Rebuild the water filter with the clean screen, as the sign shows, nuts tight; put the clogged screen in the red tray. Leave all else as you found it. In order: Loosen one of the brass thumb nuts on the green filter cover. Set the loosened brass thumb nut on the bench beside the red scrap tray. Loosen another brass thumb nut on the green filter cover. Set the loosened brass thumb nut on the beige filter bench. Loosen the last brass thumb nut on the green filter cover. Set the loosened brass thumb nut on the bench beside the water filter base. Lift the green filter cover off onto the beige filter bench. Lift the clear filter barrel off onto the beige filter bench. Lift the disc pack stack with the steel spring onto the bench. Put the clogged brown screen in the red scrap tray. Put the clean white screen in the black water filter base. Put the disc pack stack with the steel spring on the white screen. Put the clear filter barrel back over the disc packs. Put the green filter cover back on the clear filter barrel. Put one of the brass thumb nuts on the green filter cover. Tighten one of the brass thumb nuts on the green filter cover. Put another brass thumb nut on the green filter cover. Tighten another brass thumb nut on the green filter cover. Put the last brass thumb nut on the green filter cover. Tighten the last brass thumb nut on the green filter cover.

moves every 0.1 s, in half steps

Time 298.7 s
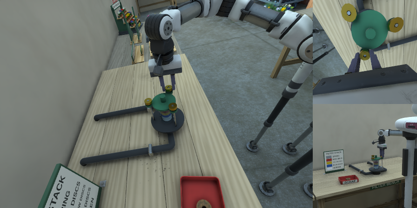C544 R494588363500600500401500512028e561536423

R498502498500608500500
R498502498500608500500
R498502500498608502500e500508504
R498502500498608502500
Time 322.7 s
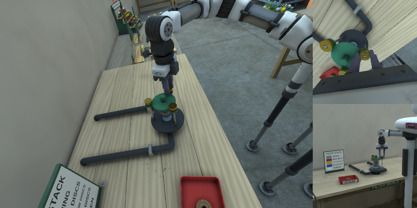C544 R494589363500600500552500585028e560537423

R498500500500550502500
R498500500498538500500
R498500500498528500500
R498500500500520500500
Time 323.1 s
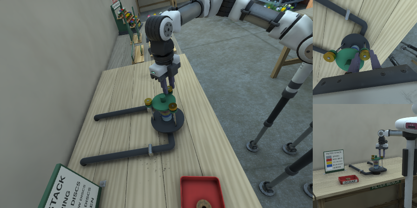C544 R494589363501600499574500567028e561536423

R498500500500514502500e500506502
hold
hold
R498500500500502500516
hold
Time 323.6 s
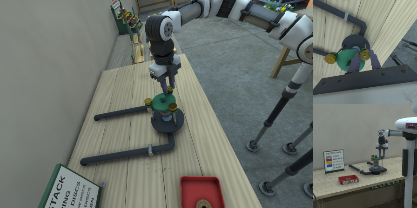C544 R494589363500600500578500563028e561537423

hold
hold
hold
hold
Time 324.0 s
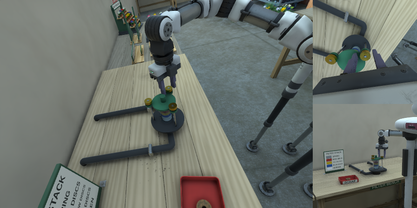C544 R493589363500600500578500563044e561537423

R502500500
hold
hold
R500498500
R500482500
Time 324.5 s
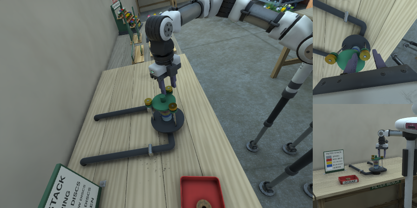C544 R494589363500600500578500563044e561536423

R502462500500500500514
R518446500
R536440502500500500530
R556438504
